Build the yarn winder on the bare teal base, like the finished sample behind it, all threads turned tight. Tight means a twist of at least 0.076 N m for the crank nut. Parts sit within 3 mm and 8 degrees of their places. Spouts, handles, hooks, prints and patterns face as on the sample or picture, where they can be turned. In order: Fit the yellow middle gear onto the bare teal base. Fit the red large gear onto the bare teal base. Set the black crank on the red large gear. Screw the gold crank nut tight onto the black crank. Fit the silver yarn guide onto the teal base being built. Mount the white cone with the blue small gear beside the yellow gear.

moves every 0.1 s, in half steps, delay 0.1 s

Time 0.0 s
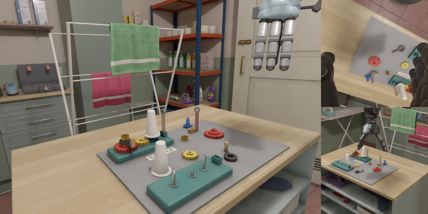C515 R581510399500600500449500414152t500408676i530590678m500590678r470590678e631371322

hold
Ri500503499r500503499
Ri500513494r500513494
Ri500520490r500520490
Ri500528483r500528483
Ri500522485r500522485
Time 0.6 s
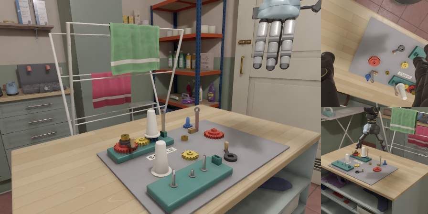C515 R581510399500600500449500414152t500408676i530605671m500590678r470605671e631371322

Ri500512490r500512490
Ri500506494r500506494
Ri500504496r500504496
Ri500505495r500505495
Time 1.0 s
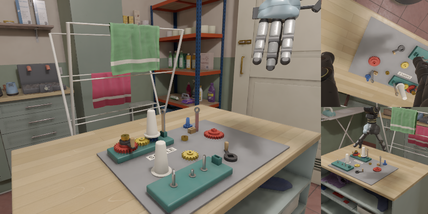C515 R581510399500600500449500414152t500407676i530619662m500590678r470619662e631371322

R496488499500506500500t500504500m500497500
R489470496500518500500t500507500m500493500
R479464492500534500500t500510500m500490500
R467474490500550500500t500511499m500490499
R459492489500562500500t500510499m500490499
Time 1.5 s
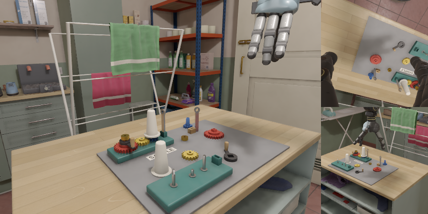C515 R579505399500600500439500421145t500414676i530619662m500583679r470619662e630370319

R455506488500568500500t500508500m500490500
R456516486500570500500t500506500m500489500
R456522486500570500500t500506500m500489500
R455528488500570500500t500507500m500488500
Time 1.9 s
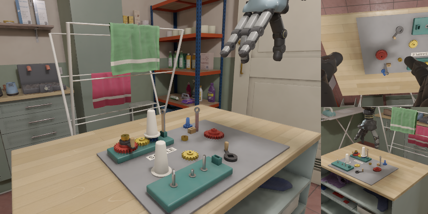C515 R570506396500600500410500456122t500425676i530619662m500570678r470619662e623370318

R455530488500570500500t500507500m500489500
R454534486500572500500t500508499m500495500
R454534486500572500500t500508500m500495500
R455536488502570500500t500509500m500495500
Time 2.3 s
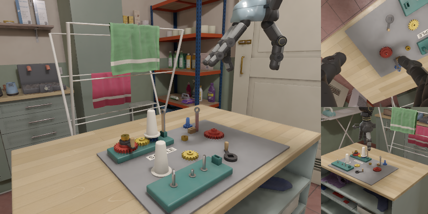C515 R561512394500600499400500505102t500432676i530619662m500558678r470619662e615372319

R455536488502570502500t500509500
R456536486502570502500t500499500m500498500
R456536486500570500500t500507500i500503497m500484499r500503497
R456536486500570500500t500499500i500506495m500499500r500506495
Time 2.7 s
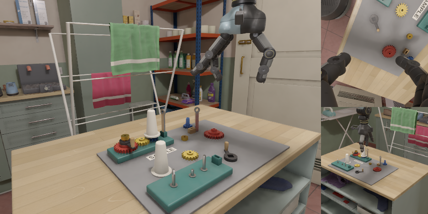C515 R552519391500600500415500552090t500440676i530619662m500553678r470619662e605375320

R455536488500570500500t500503500i500506495m500502500r500506495
R455536488500572500500m500504501
R453538488500572500500t500504500m500504500
R454538486502570500500
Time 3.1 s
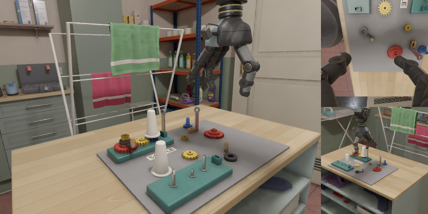C515 R543527388500600500451501587086t500441676i530624658m500551678r470624658e594379320

R456538486502570502500
R456536486502570502500
R455538488500570500500
R455538488500570500500
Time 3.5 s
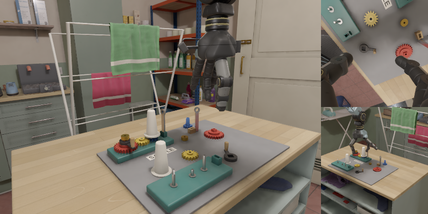C515 R534534386500600500499500600085t500444676i530625657m500553678r470625657e582383319

R456538486500570500500
R456536486502570500500e447528488
R454538486502570500500e448530487
R461552489500560500500e446536494
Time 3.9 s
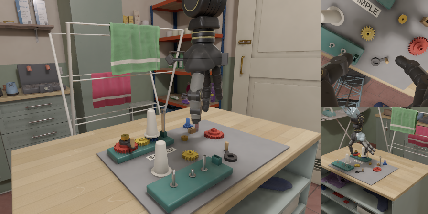C515 R525542383500600500547500588085t500445676i530625657m500553678r470625657e570389317

R473570493500542502500e448546507
R486582498500522502500e458548519
R496580499500510500500e469546525
R500556498502502500500
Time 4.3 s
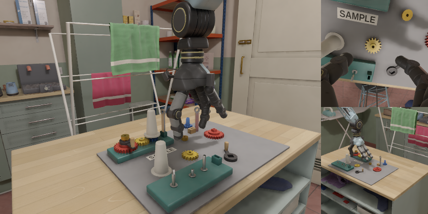C515 R519555381500600499573500569085t500445676i530625657m500553678r470625657e560398318

R500526498
hold
hold
hold
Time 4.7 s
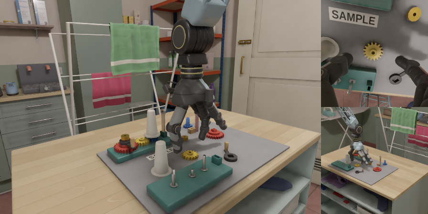C515 R519562381500600500573500568085t500445676i530625657m500553678r470625657e557402320

R500502500t500502500m500498500
R500504500t500505500m500494500
R500510500t500508497m500491496
R500512500498502502500t500511492m500489491
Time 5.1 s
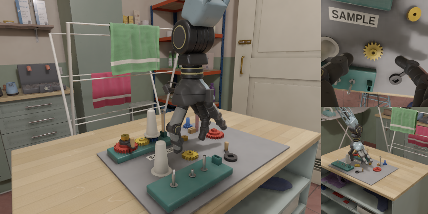C515 R519563381500600500573500568082t500446676i530625657m500551678r470625657e557402320

R500512500t500512487m500489486
R500512502t500511484m500490486
R500512500t500511488m500490491
R500512500500502500500m500490496
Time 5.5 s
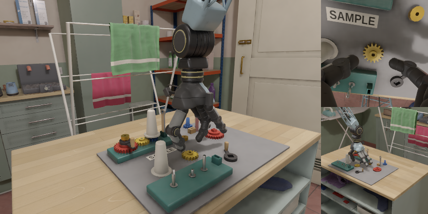C515 R519565381499600499574501567053t500460665i530625657m500536664r470625657e557404322

R500510500t500505497m500490498
R500512500t500503499m500494499
R500512500500500502500t500503501m500495500
R500512500t500505502m500497500
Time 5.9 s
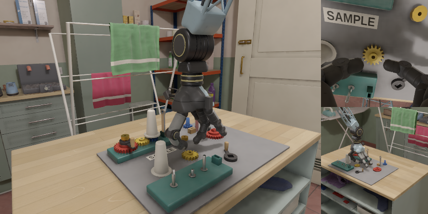C515 R519568381499600499575501567033t500469656i530625657m500525660r470625657e556406323

R500512500500502502500t500506501
R498512500
R500512500t500499500
R500510500t500502498i500498501m500493497r500498501
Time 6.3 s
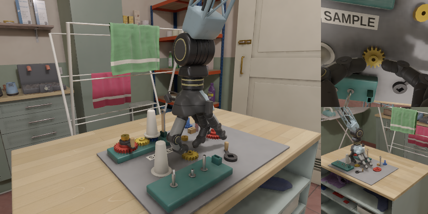C515 R519570381498600499575502566026t500474658i530625657m500523660r470625657e556407325

R500510500t500500501i500500499m500499500r500500499
R500510500t500501500i500501499m500499500r500501499
R500510500t500502501m500503502
R500510500m500502501
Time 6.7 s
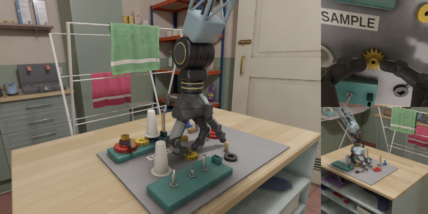C515 R518573381498600499575502566023t500474658i530624657m500520659r470624657e555408326

R500510500
R500510500
R500498500
R500498500m500502501
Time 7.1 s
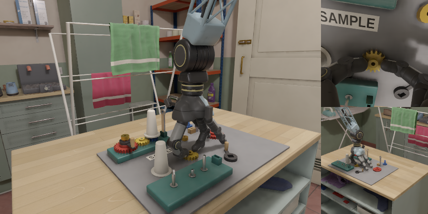C515 R519574381498600499575502566022t500476658i530625657m500521659r470625657e555409326

hold
Rm500501500
hold
Rm500500501
Rt500504500m500497501
R500498500500500498500t500505500m500496501
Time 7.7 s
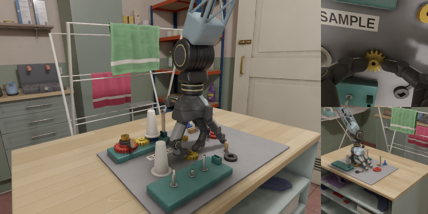C515 R518574381498600499575502566023t500476658i530625657m500522660r470625657e555409326

R500498498503502496500m500495500
R500498498t500504500m500495500
Rt500503500m500495500
Rt500503500m500495500
